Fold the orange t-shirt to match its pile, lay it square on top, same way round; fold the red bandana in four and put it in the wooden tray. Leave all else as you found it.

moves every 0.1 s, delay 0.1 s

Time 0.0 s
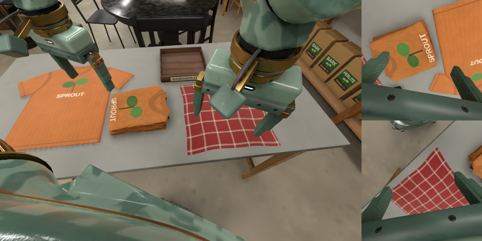C557 R524562287501600500408501540110e590495262 L442566321500600500409500541110e377526296

hold
B500501500
B498504500
B497508499
R499499499 L499500499 B495513499
B493517499
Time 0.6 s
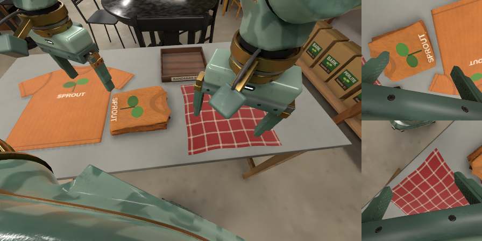C557 R524562287500600500408500540110e589495262 L442566321500600500409500541110e376526296

B491521499
B490525499
B489528498
R499500500 B488531498
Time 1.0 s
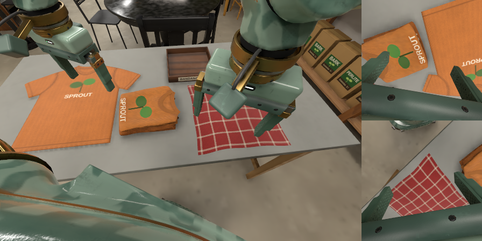C557 R524561287501600500408501540110e588495262 L442566321500600500409500541110e376526296

B487535498
B485538498
B484540497
B483543497
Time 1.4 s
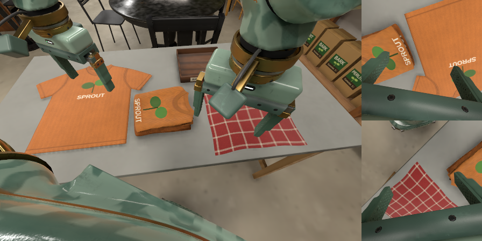C557 R524562287500600500408500540110e588495262 L442566321500600500409500541110e375526296

B483545497
B482546497
B481547497
B481548497
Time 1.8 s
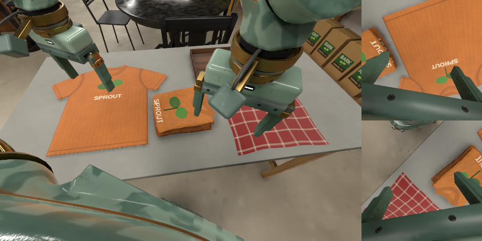C557 R524562287501600500408501540110e590495262 L443566321500600500409500541110e377526295

B481549497
B481549497
B481549497
B481548497
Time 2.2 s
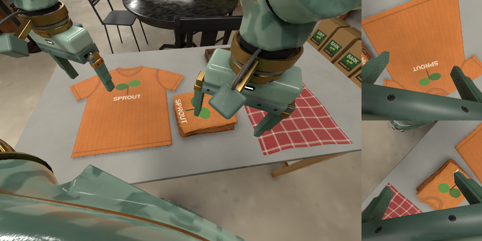C557 R524562287501600500408501540110e590495262 L443566321500600500409500541110e377526296

B481547497
B482545497
B483544497
B484542498
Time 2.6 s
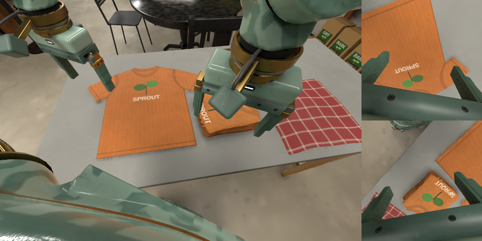C557 R524562287501600500408501540110e590495262 L443566321500600500409500541110e378526296

B485539498
B486536498
B487533498
B488530498
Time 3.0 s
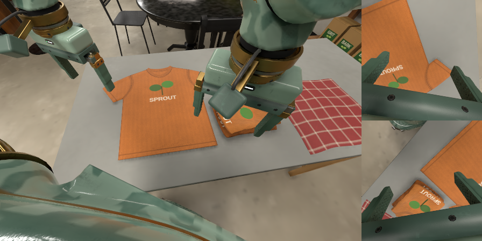C557 R524562287501600500408501540110e590495262 L443566321500600500409500541110e378526296

B489526498
B491523498
B493519499
B494515499
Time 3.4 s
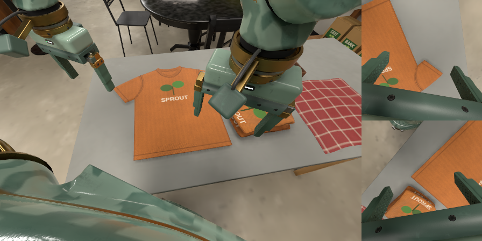C557 R524561287501600500408501540110e590495262 L443566321500600500409500541110e378526296

B496510500
B498506500
hold
hold
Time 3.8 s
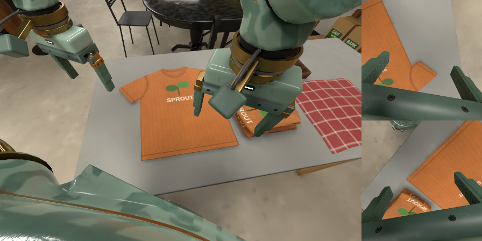C557 R524561287501600500408501540110e590495262 L443566321500600500409500541110e378526296

hold
hold
hold
R492508501500496500493 L507507515500496500493
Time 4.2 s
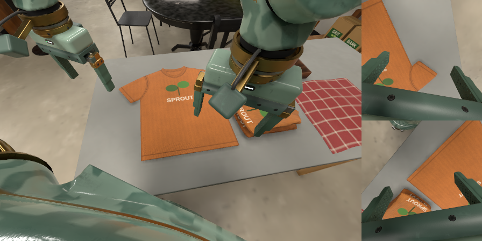C557 R524562287501600500408501540110e590495262 L443566321500600500409500541110e377526296

R484517502500492500485 L515515530500492500485
R480521503500491500500 L518519537500491500500
R479521503500491500492 L518519537501491500492
R479520502500490500500 L518517536501490499500
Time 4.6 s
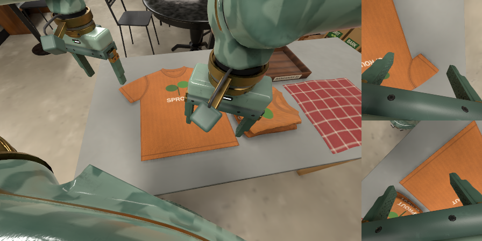C557 R518567288501600500405501531095e586499267 L447571331499600499405500532095e383521301

R480520503500490501493 L518517537501490499493
R480520503501491501500 L518518538501490499500
R480520503501491501492 L518518537501490500492
R480520502500490500500 L518518536502490499500
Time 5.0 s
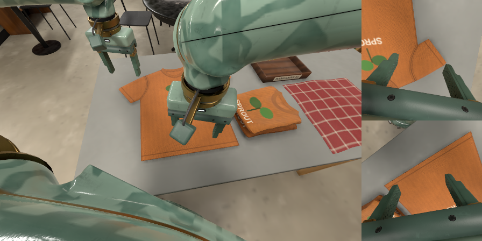C557 R509577290501600500401501516072e578505273 L456579348500600498401500516072e393517311

R480520503500490500493 L518518536502491499493
R480521503500491500500 L518518537501491500500
R480520502500491501493e484522510 L518518537501490500493
R480520502501491501500e483522509 L518518537501490499500
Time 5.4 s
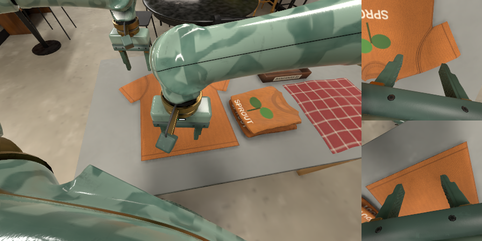C557 R500586291501600499400501502058e570513279 L463587363499600499400499503058e405518320

R480520503501490501492e481522508 L518517536501490499492
R480520503501490500500e480521507 L518517536501490499500
R481520502500491500500e482520505 L517518535501491500500
R487521501 L512520525501495500500
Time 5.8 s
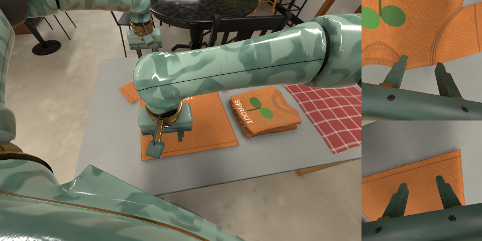C557 R493593293500600500401500490050e562522282 L470594376500600499401500490050e420522328

R493522500 L506521513
R495523498 L502523506
R495523498 L501524506
R497523499 L501524506
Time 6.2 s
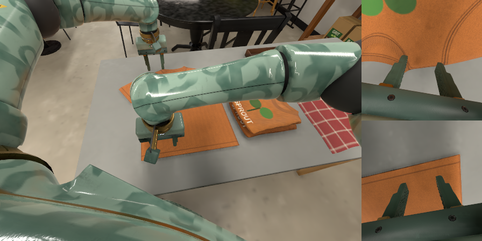C557 R489604293501600500401500485050e558529284 L473604384500600499401500485050e429529331

R497522499 L502521505
R498514499 L501513503501499500500
hold
hold
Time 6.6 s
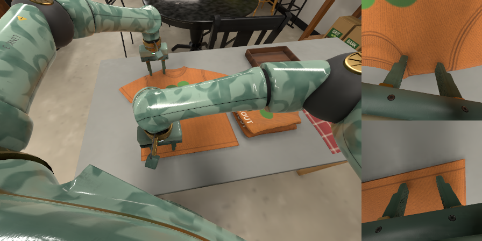C557 R488612293500600500401500485050e556535284 L473612386500600500401500485050e432534331

hold
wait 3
L500498499
hold
hold
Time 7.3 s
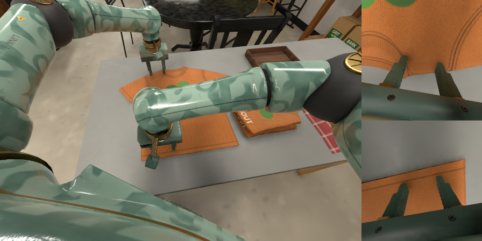C557 R488612293500600500401500485050e556535284 L473612386500600500401500485050e432534332

hold
R500501500 L500501500
R500503500 L500503500
R500504500 L501503500
R500503499 L501503499
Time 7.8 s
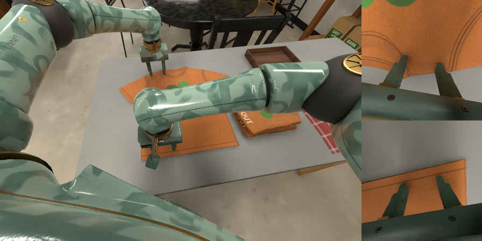C557 R488613293500600500401500485050e556536284 L473613386500600500401500485050e432534332

R500503499 L500503499
R500503499 L499503499
R500503500 L499503500
R500503500 L500503500
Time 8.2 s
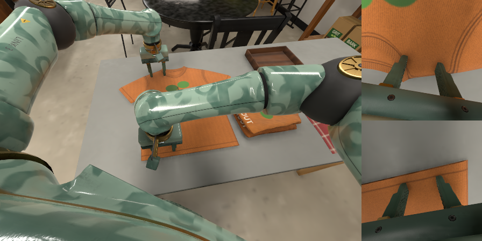C557 R488614293500600500401500485050e556537284 L473614386500600500401500485050e433535332

hold
R500503500
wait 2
R500503500500500500494 L499503500500500500494
hold
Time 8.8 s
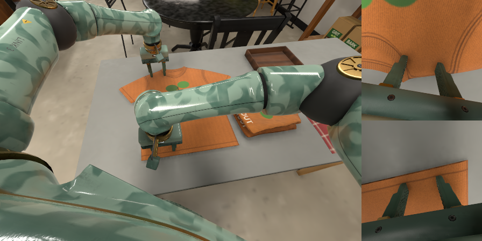C557 R488614293500600500401500485050e555537284 L473614386500600500401500485050e433536332

hold
hold
R500503500500500500495 L500503500500500500495
hold
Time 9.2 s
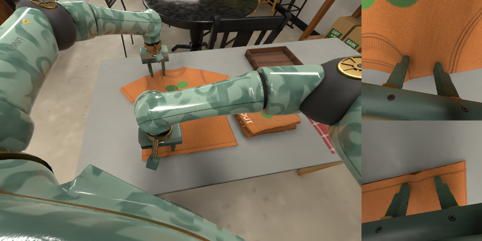C557 R488614293500600500401500485039e555537284 L473614386500600500401500485040e433536332

hold
hold
R500503500500500500495 L499503500500500500495
hold
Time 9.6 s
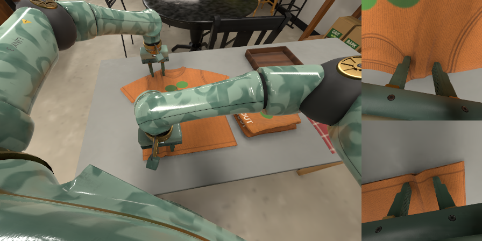C557 R488614293500600500401500485039e555537284 L474614386500600500401500485039e433536332

hold
hold
R500503500500500500495 L499503500500500500495
hold
hold
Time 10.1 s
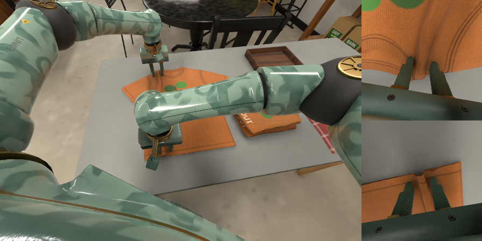C557 R488614293500600500401500485030e555537284 L473614386500600500401500485030e433536332

hold
R500503500500500500494 L499503500500500500495
hold
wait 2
R500503500500500500495 L500503499500500500495
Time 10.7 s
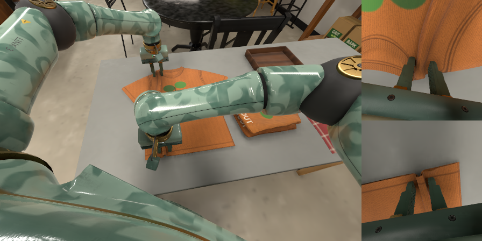C557 R488614293500600501401500485024e555537284 L473614386500600500401500485025e433536332

hold
hold
L499503500
R500503500499500500495 L499503500500500500494
hold
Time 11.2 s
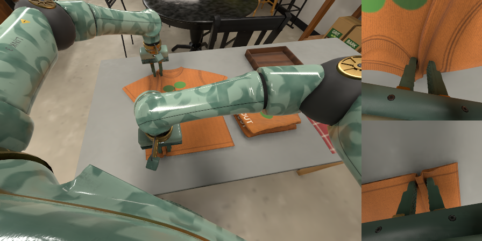C557 R488614293500600501401500485019e555537284 L473614386500600500401501485020e432536332

hold
hold
R500503500500500500495 L500503500500500501496
hold
